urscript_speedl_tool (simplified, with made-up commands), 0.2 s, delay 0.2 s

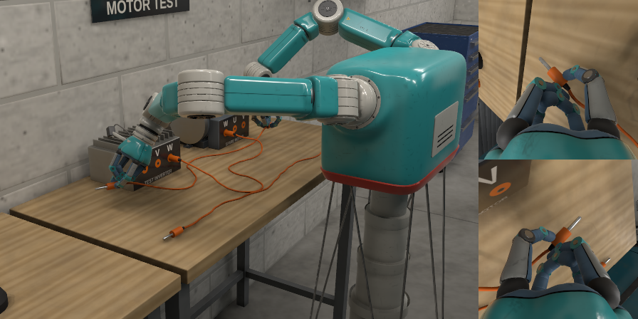R 103 543 1855, 20 88 43, 95 -8 -29, 11, tips 0 -15 119, -12 0 96, 0 9 117, 17 0 76. L -298 538 1311, -50 81 -32, -44 8 90, 11, tips 0 18 120, -12 0 97, 0 -6 116, 17 0 76. Base. Camera 600, 0 34 94, 100 -1 0

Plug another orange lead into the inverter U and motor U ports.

right: speedl(in_tool([-0.027, 0.000, -0.031, 0.37, 0.03, -0.58]), a=5)
right: rq_move(255)
right: set_thumb([0.000, 0.000, 0.000])
right: set_index([0.000, 0.000, 0.000])
right: set_middle([0.000, 0.000, 0.000])
right: set_ring([0.000, 0.000, 0.000])
left: speedl(in_tool([-0.060, 0.015, -0.060, -0.37, 0.05, 0.39]), a=5)
left: rq_move(255)
left: set_thumb([0.000, 0.000, 0.000])
left: set_index([0.000, 0.000, 0.000])
left: set_middle([0.000, 0.000, 0.000])
left: set_ring([0.000, 0.000, 0.000])
set_base([0.000, 0.000, 0.00])
